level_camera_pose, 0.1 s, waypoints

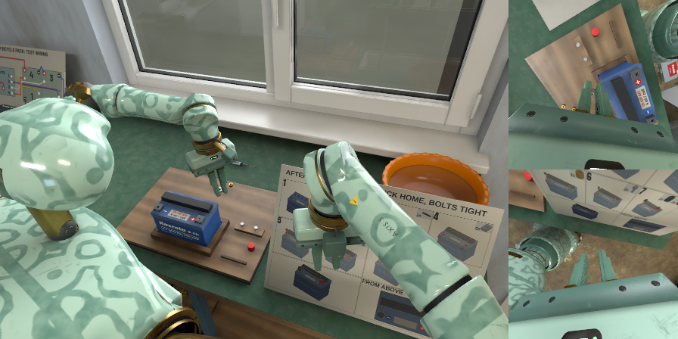R 86 544 368, 0 100 0, 100 0 4, 21. L -133 625 648, 9 99 -14, -88 2 -47, 9. Base. Camera 772, -5 66 75, 100 8 0
R521636342500600500600500504021 L467656412509599486412502453009 B500500500

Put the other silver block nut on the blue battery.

R521636342500600501600500504021 L453651409505599484404500473000 B500500499
